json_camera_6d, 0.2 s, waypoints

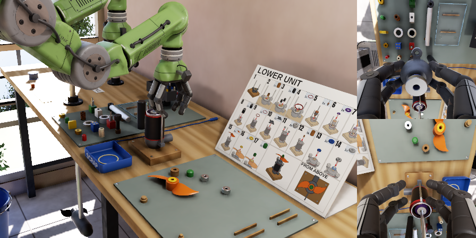R -25 -26 1108, -4 92 38, -84 18 -51, 36, tips 18 -26 146, 18 26 146, -18 25 146, -18 -26 146. L -198 -171 1279, -4 92 38, 83 -19 52, 42, tips 18 29 146, 18 -29 147, -18 -30 147, -18 30 147. Base. Camera 555, 4 -92 -38
{"right": {"position": [-0.025, -0.026, 1.108], "rotation": [0.541, 0.343, -0.767, -0.840, 0.176, -0.514], "gripper": 0.036, "thumb": [0.018, -0.026, 0.146], "index": [0.018, 0.026, 0.146], "middle": [-0.018, 0.025, 0.146], "ring": [-0.018, -0.026, 0.146]}, "left": {"position": [-0.198, -0.171, 1.279], "rotation": [-0.556, -0.338, 0.760, 0.831, -0.186, 0.525], "gripper": 0.042, "thumb": [0.018, 0.029, 0.146], "index": [0.018, -0.029, 0.147], "middle": [-0.018, -0.030, 0.147], "ring": [-0.018, 0.030, 0.147]}, "base": [0.000, 0.000, 0.000]}

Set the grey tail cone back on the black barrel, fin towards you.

{"right": {"position": [0.012, 0.014, 1.078], "rotation": [0.541, 0.341, -0.769, -0.840, 0.175, -0.514], "gripper": 0.029, "thumb": [0.018, -0.023, 0.146], "index": [0.018, 0.020, 0.145], "middle": [-0.018, 0.020, 0.145], "ring": [-0.018, -0.020, 0.146]}, "left": {"position": [-0.197, -0.171, 1.278], "rotation": [-0.556, -0.340, 0.759, 0.831, -0.186, 0.525], "gripper": 0.028, "thumb": [0.019, 0.021, 0.144], "index": [0.020, -0.016, 0.144], "middle": [-0.016, -0.016, 0.144], "ring": [-0.016, 0.017, 0.144]}, "base": [0.000, 0.000, 0.000]}
